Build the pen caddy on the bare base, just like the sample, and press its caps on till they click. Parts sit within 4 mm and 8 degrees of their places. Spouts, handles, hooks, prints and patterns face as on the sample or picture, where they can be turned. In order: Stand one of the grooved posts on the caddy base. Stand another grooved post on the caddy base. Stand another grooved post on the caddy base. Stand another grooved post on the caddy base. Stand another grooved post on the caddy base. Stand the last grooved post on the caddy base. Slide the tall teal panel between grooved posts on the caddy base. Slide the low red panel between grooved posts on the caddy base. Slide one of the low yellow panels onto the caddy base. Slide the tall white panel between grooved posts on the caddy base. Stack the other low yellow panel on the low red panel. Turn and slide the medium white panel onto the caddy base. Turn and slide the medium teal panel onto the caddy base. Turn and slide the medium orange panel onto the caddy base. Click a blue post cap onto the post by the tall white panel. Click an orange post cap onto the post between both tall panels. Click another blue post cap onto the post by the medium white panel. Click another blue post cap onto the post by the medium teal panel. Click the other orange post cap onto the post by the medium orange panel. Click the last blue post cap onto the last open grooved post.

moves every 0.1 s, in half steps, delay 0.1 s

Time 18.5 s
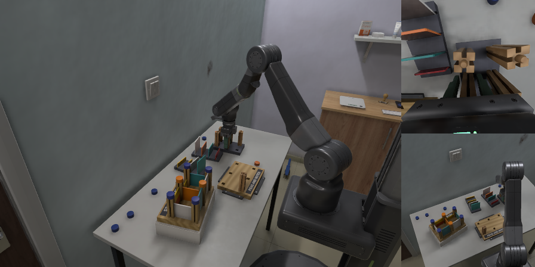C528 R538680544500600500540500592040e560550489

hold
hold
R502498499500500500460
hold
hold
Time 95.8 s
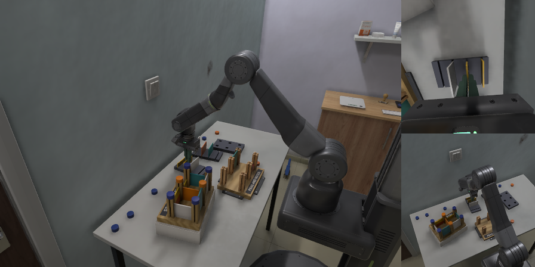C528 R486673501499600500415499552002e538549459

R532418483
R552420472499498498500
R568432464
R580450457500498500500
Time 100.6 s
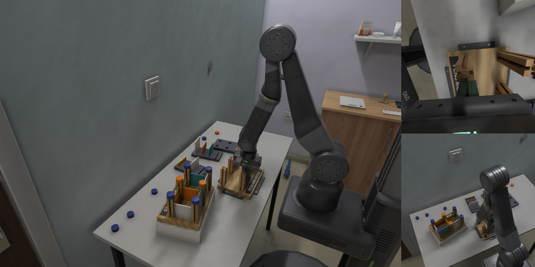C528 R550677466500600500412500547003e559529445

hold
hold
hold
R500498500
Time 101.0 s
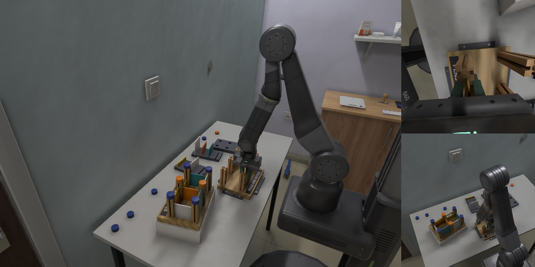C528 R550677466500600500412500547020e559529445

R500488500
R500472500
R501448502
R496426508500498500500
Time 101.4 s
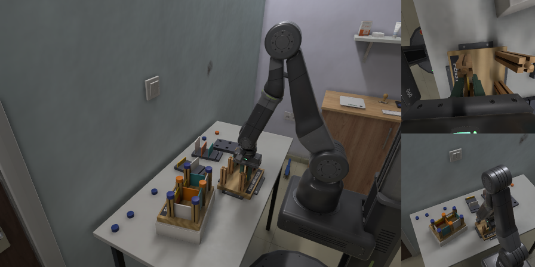C528 R550671466500600500412500547020e566524442

R484414522500496500500
R473416537500496500500
R460432554500496500500
R448452569500496500500
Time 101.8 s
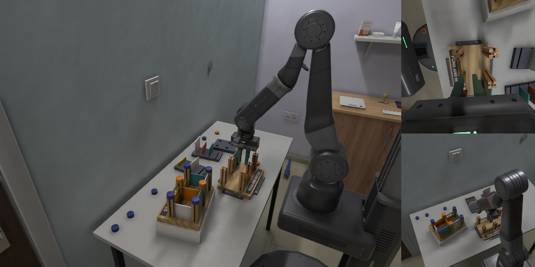C528 R546655472500600500411500545020e581518438

R440474578500494500500
R437490581
R438498583500496500500
R438502583500496500500
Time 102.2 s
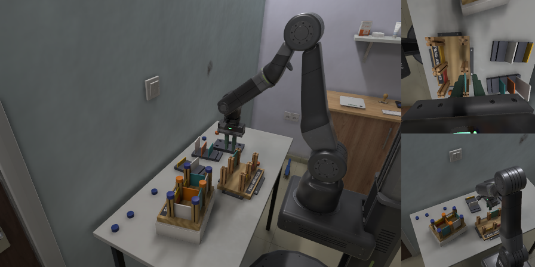C528 R532650489500600500409500542020e576521445

R438504583503496501500
R437506581503494501500
R439504580
R439504580500496500500
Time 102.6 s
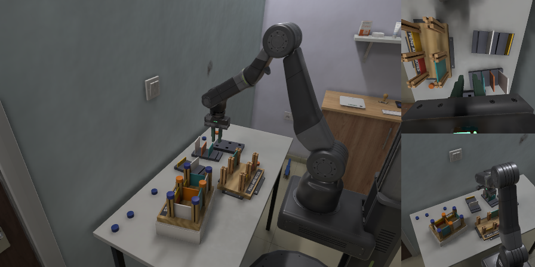C528 R516651510500600500407500538020e562530459

R439504580500496500500
R439506580501496502500
R444510577501496502500
R450514568503496501500
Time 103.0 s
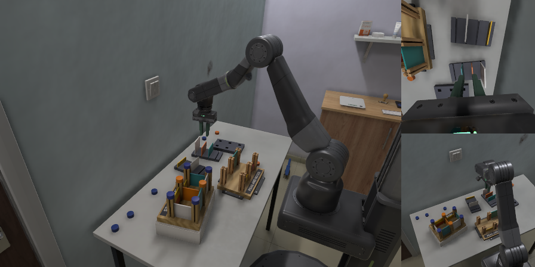C528 R504652526500600499406500535020e555539467

R462518549
R475520532500498500500
R488518515
R497514503
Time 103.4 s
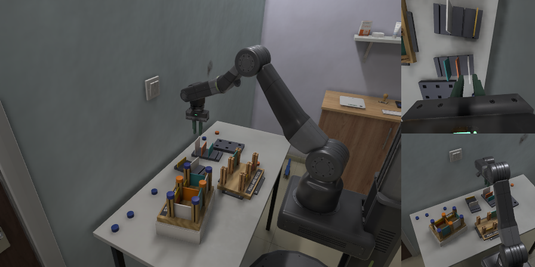C528 R497657536501600500406501533020e548549475

R501506497
R501502497
hold
hold
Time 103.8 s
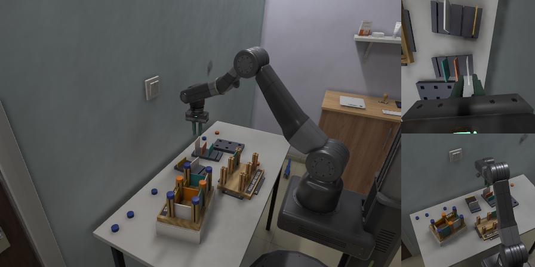C528 R497658536500600500406500533020e547550476

hold
R502506499
R503518501
R503532501500502500500
R502540499
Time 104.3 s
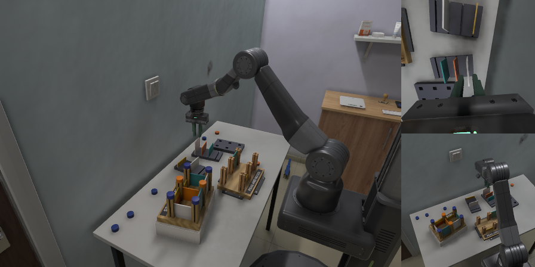C528 R497661537500600500406500533020e546551477

R501538497
R501530497
R500522500
R500516500
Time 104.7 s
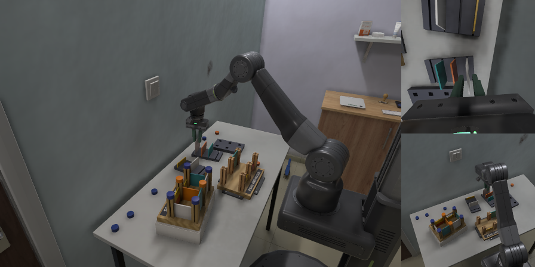C528 R497669537500600500406500534020e544555479

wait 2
R501498497
hold
R501498497501500502495
hold
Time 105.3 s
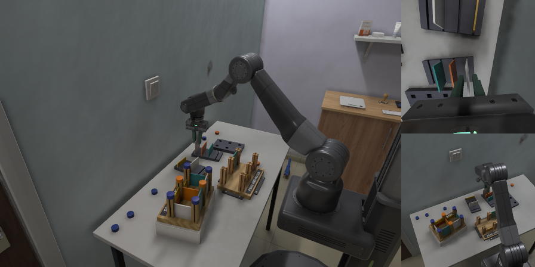C528 R497671537500600500406500534020e543556479

hold
hold
hold
R502498499500500500495
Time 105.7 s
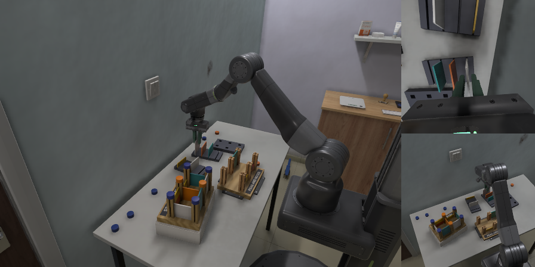C528 R497671537500600500406500534015e543556479

hold
R499498498500500500497
R499498498
R501498497502500499497
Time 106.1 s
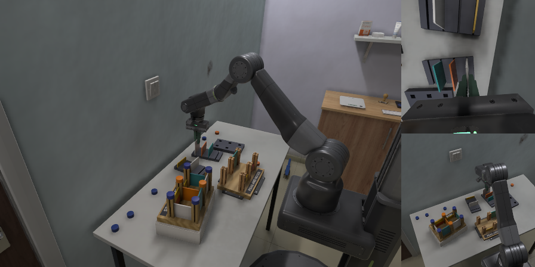C528 R497671537500600500406500534003e543556479

hold
R502498499500500500500
R502498499500500500505
R502488499
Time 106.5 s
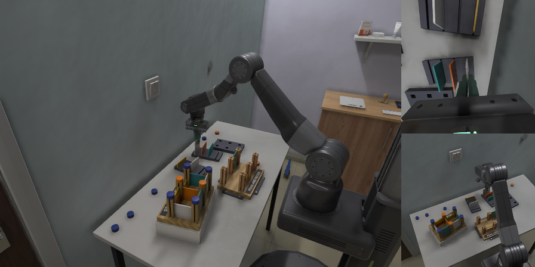C528 R497671537500600500406500534002e543556479

R501474497
R501460497
R502452493
R509436484500502500500
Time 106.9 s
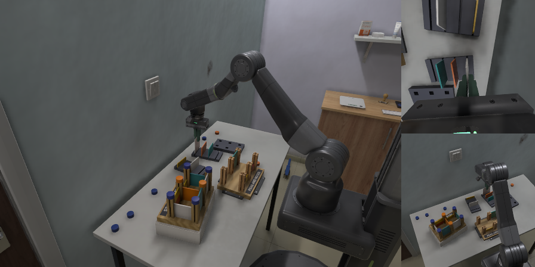C528 R497665537500600500406500534003e545552477

R519424468500504500500
R529426450500504500500
R538436434500506500500
R545450423497506499500
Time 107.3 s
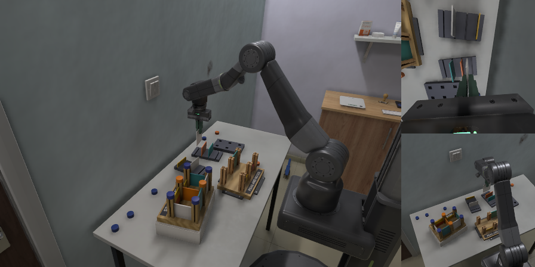C528 R500651530500600501407499536003e552543470

R547464416497504499500
R550476413500504500500
R551480410500506500500
R552482412500506500500
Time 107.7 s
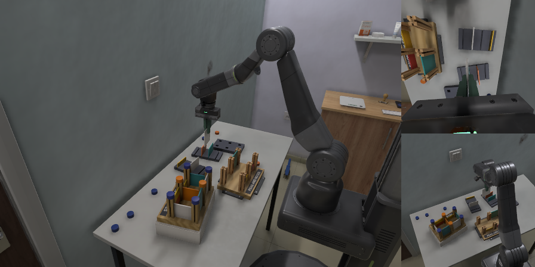C528 R511643512500600500408500540003e563530458

R550484413499506498500
R551486410
R550488413498504501500
R548492420498506501500
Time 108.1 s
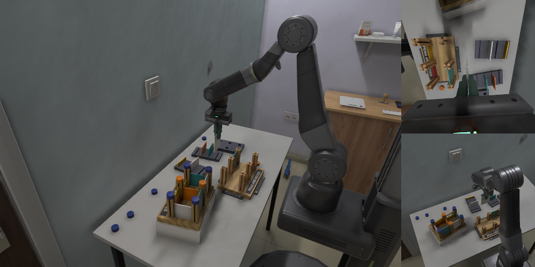C528 R523639490500600501410500544003e578520442

R542498431
R529508450500502500500
R519516468500502500500
R509520484
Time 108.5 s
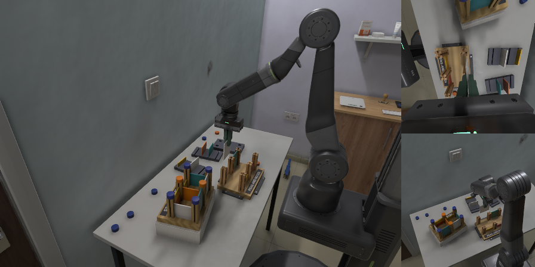C528 R531640477500600501411499546003e584517437

R502518495
R500512500
hold
hold
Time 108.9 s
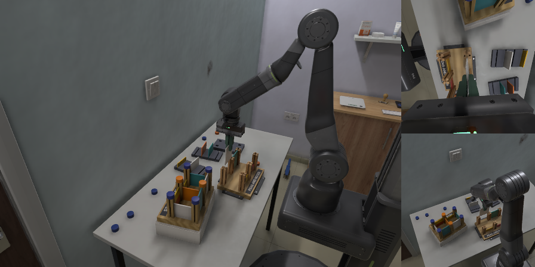C528 R531643476500600500412500547003e582518437

R502498499
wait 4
R500504500
R499508498
R499508498
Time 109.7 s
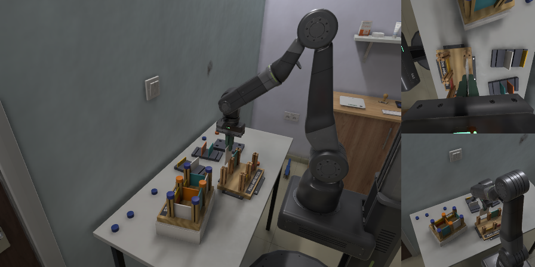C528 R531644476500600500412500547003e582518437

R502508499
R502508499
R500508500
hold
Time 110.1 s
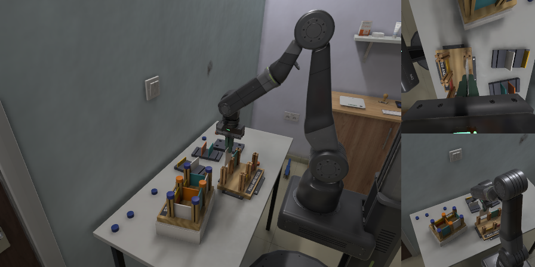C528 R531646476500600500412500547003e580518438

hold
hold
R502508499
R502520499
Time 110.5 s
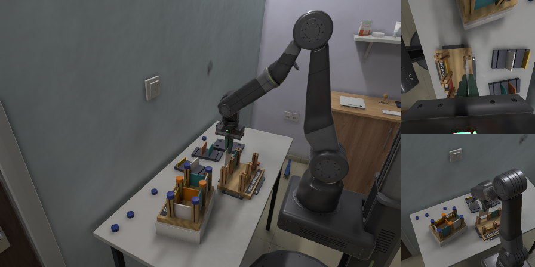C528 R531647476500600500412500547003e579519438

R502536499
R500548500
R500554500
R502552499
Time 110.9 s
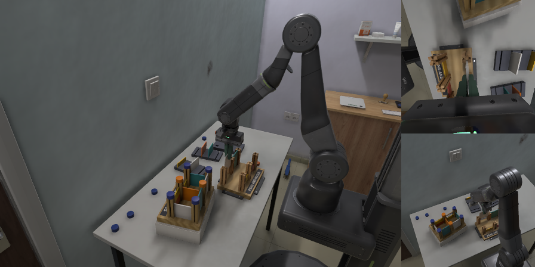C528 R531657476500600500412500547003e571522442

R502546499
R502538499
R502528499
R502516499
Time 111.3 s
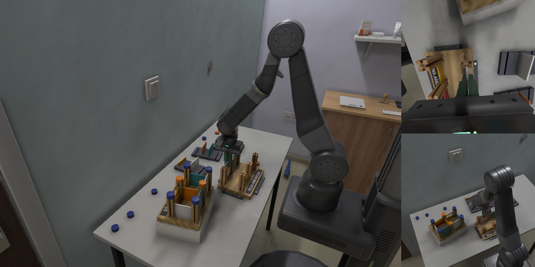C528 R531666476500600500412500547003e563526445

R502506499
hold
hold
R502500499500500500517
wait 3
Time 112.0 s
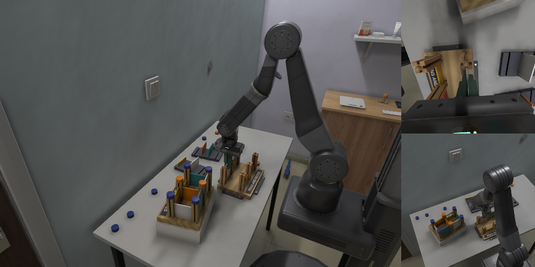C528 R531667476500600500412500547003e562527445

hold
hold
R500492500
R500478500
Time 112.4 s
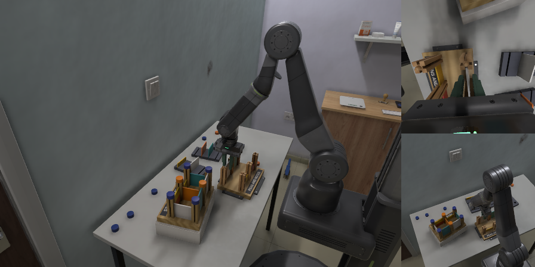C528 R531667476500600500412500547020e562527445

R498464501
R494454502
R475458513
R447472529500502500500
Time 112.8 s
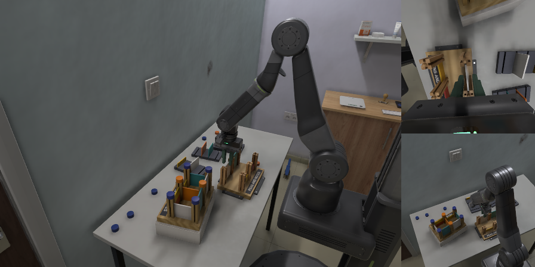C528 R530660476500600500412500547020e568524443

R426490543
R413504549500504500500
R408514553
R408518553500504500500
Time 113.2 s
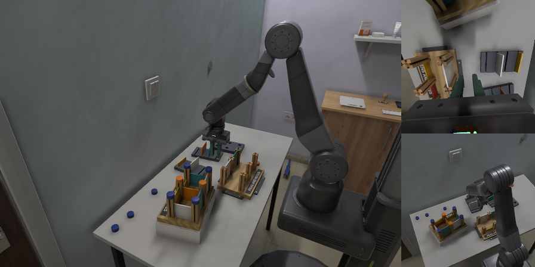C528 R513658486500600500413500549020e557530449

R408520553
R410520550501504502500
R413522549
R418526545501502502500
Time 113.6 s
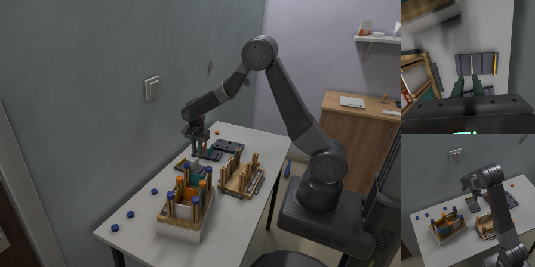C528 R494662497500600500414501551020e547539455

R431528539
R450528528501502502500
R472524516
R490518508
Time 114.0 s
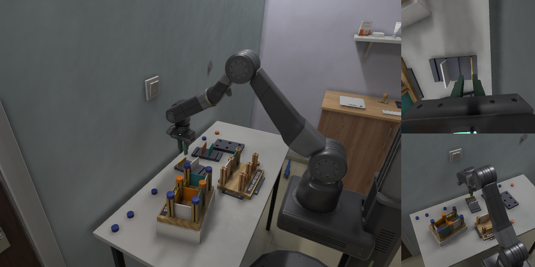C528 R478669506500600500415500552020e535553461

R499512503
R500506500
hold
hold
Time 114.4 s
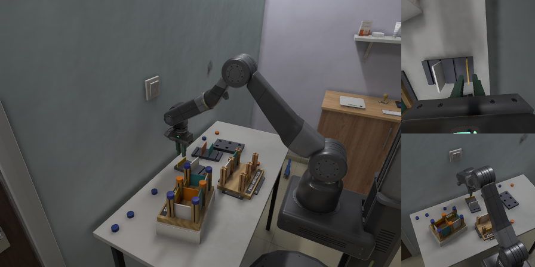C528 R477671506500600500415500552020e534554462

hold
R502510499
R504522499500502500500
R504532499
R502534499
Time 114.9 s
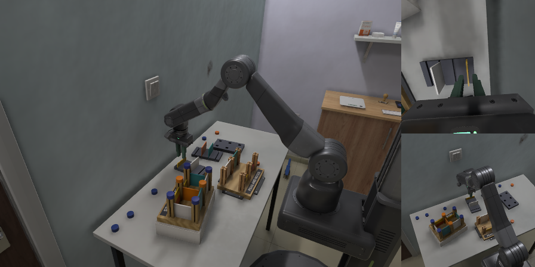C528 R478674506500600500415500553020e533555462

R500528500
R502520499
R502510499
hold
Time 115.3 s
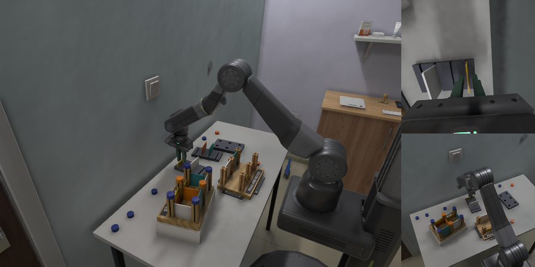C528 R478681506500600500415500553020e531559463

hold
R502498499500500500495
hold
hold
R501498497502500499495
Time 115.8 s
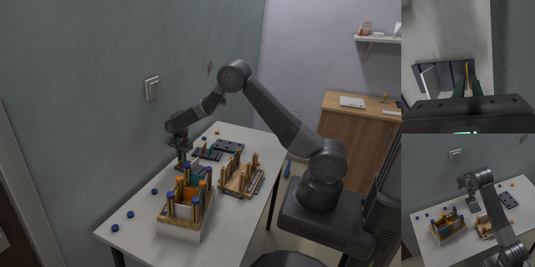C528 R478681506500600500415500553015e531559463

hold
R500498500500500500497
hold
R502498499500500500497
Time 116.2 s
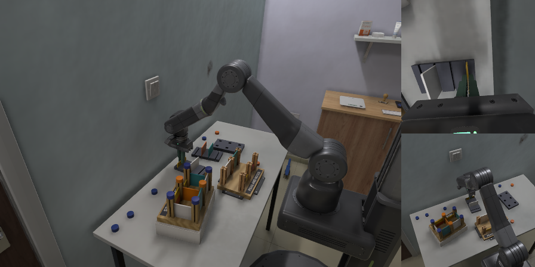C528 R478681506500600500415500553003e530559463

hold
hold
R502498499500500500505
R502488499
R502474499
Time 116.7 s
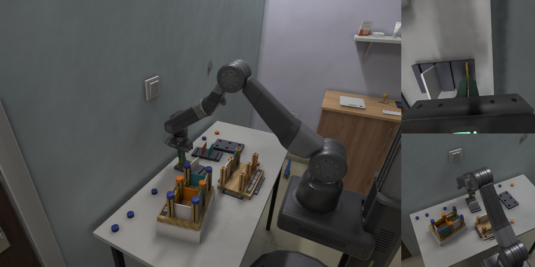C528 R478680506500600500415500553002e531559463

R504460499
R511450496
R531440491
R552434486
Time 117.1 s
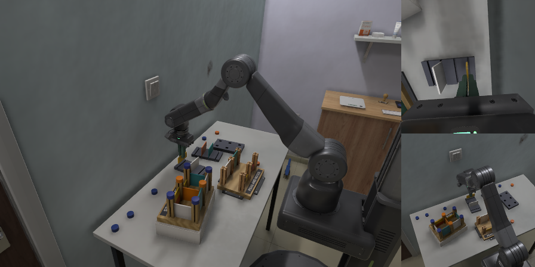C528 R480670505500600500415500553003e536551461

R574438481500498500500
R588450478
R593462476500496500500
R597470475
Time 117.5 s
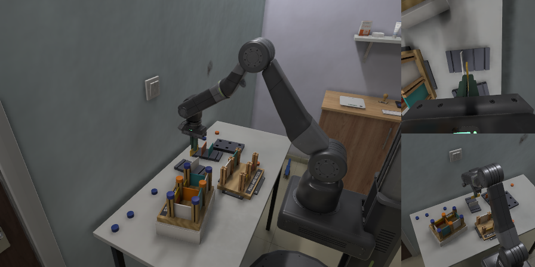C528 R498658501500600500414499551003e550537456

R599474474
R601474474499498498500
R601476474
R599476474500498500500
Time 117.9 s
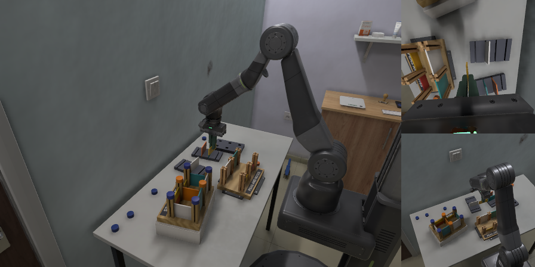C528 R518654496500600500413500550003e562529452

R599476474500498500500
R598476472499498498500
R599478474499496498500
R599484474
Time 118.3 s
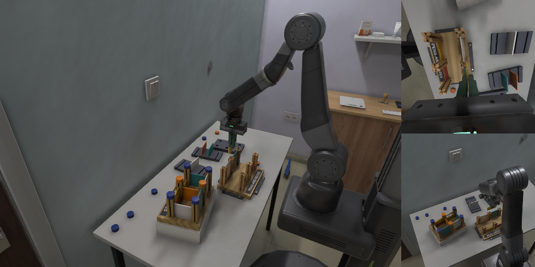C528 R542648490500600500412500548003e582519444

R593494474
R579502479
R554514485500498500500
R531526491
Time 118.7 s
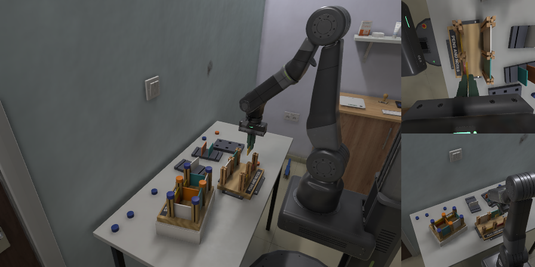C528 R558648486500600500412500548003e591516440

R511528496
R502522499
hold
hold
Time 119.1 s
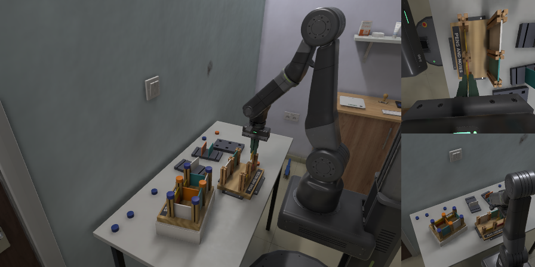C528 R561653485500600500412500547003e588517443

hold
R502500499
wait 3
R500498500
hold
R502502499500502500500
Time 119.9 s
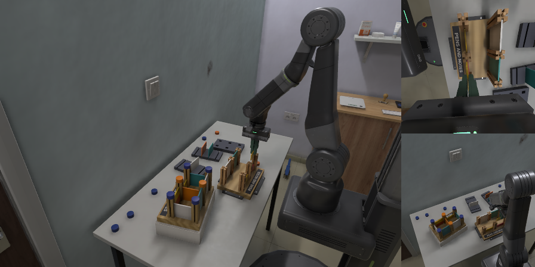C528 R561653485500600500412500547003e588517443

R502506499
R500508500
R500508500
hold
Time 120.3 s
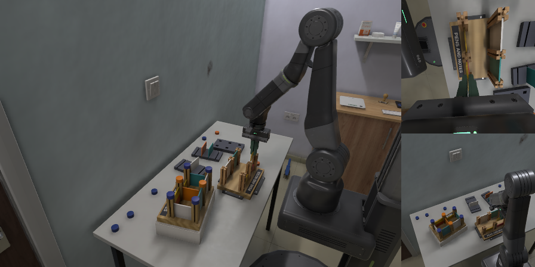C528 R561655485500600500412500548003e587518444

hold
hold
R502508499
R500518500
R500532500
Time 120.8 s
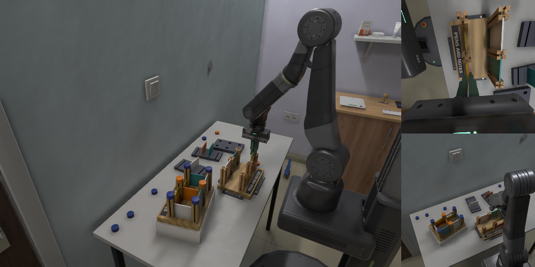C528 R561656485500600500412500548003e585518445

R500542500
R500540500
R500532500
R502522499
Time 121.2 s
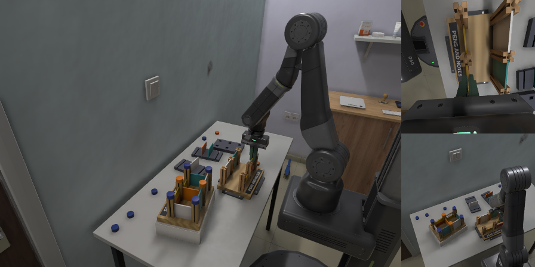C528 R561664485500600500412500548003e579521450

R502514499
hold
hold
hold
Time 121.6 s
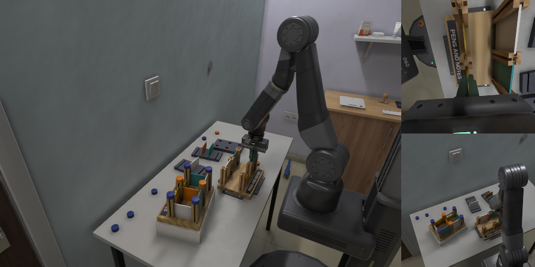C528 R561667485500600500412500548003e575523453

R500500500500500500517
hold
hold
hold
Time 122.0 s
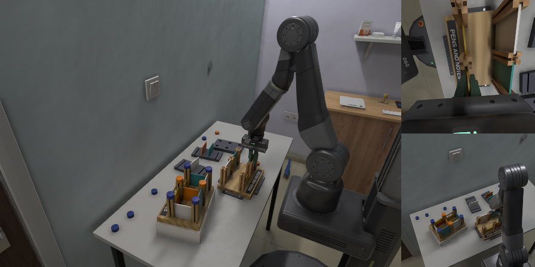C528 R561668485500600500412500548019e575523453

hold
R501500497
R501492497
R501480497
R492464501
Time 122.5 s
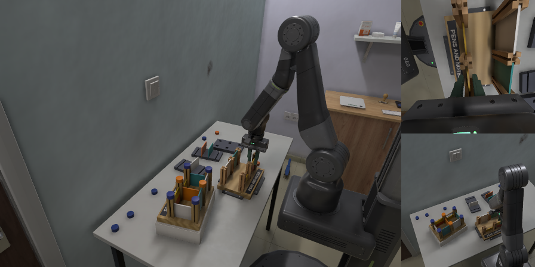C528 R561666485500600500412500548020e576523453

R476448504
R452446508
R425458511500502500500
R406474516
